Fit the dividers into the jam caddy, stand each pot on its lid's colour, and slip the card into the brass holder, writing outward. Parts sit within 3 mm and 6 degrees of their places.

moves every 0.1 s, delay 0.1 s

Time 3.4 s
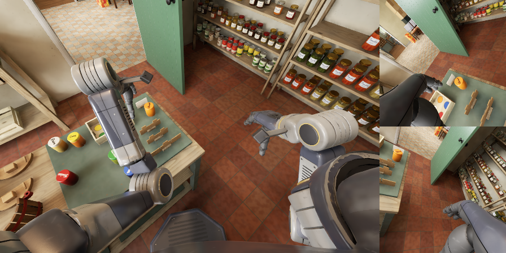C556 R553613318500600500482500598096t515488623i521606624m504606625r487607622l472604602e584626258 L448607350500600500518500402096t515512623i521394624m504394625r487393622l472396602e474613280

Re526500526 Le502506513
Re525499526 Le502506513
Re527495523 Le502506512
Re527491519 Le501506511
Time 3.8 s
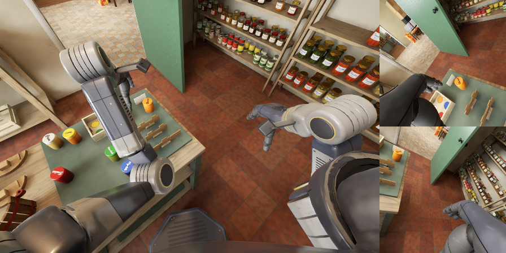C556 R552605317500600500482500598096t515488623i521606624m504606625r487607622l472604602e591618265 L446599348500600500518500402096t515512623i521394624m504394625r487393622l472396602e474607282

Re523491515 L499500498e501505510
Re518492512 Le501504508
Re513494509 L499500499e500503507
R499500499 Le500502505
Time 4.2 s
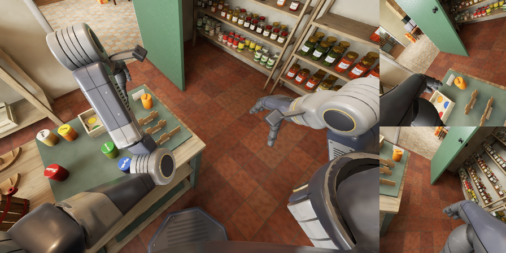C556 R557598316500600500484500599096t515488623i521606624m504606625r487607622l472604602e607606271 L451592349500600500517500401096t515512623i521394624m504394625r487393622l472396602e479602288

hold
hold
hold
hold
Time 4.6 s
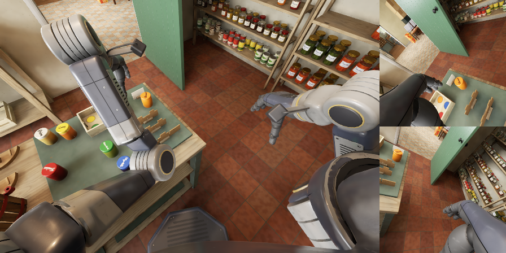C556 R548597319500600500483500598096t515488623i521606624m504606625r487607622l472604602e599605276 L443591351500600500518500402096t515512623i521394624m504394625r487393622l472396602e471602290

hold
Lr500501500
Li501500500m501500500r500518501l500505503
Li502500500r500547490l503533506
Li502500500m502500500r502562461l507560489
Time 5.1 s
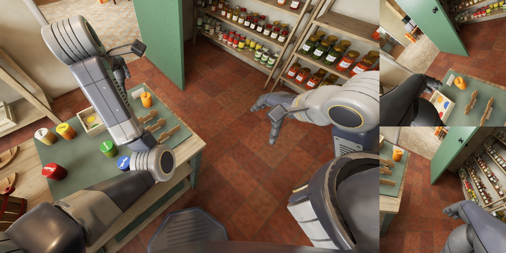C556 R548597319500600500482500598096t515488623i521606624m504606625r487607622l472604602e599606276 L443591351500600500518500402096t515512623i522395624m504394625r487405623l472399604e471602291

Lr503544450l507557460
Lr502518458l502529455
Ll501505469
hold
